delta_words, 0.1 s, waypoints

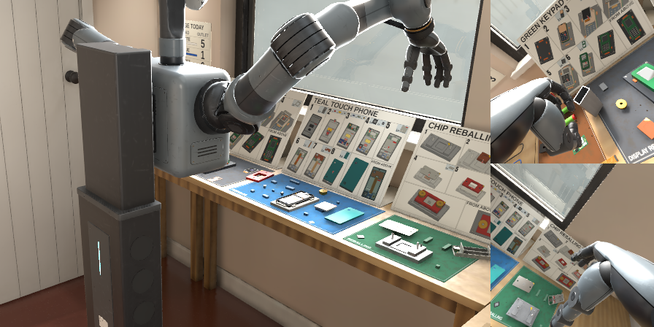R 421 230 1315, 0 100 1, 75 -1 66, 96, tips 17 -13 122, 29 106 123, 6 107 125, -18 107 121. L -247 538 2058, 0 100 0, -71 0 -70, 9, tips 17 -28 108, 25 -64 109, 6 -44 75, -13 -40 67. Base. Camera 667, 1 32 95, 100 -3 0

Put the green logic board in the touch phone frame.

R right 0 tipaway 0t500500500 L left 43 down 46 away 42 ccw 10 close 1t500500500i500501499m500500500r500500500 B500500500
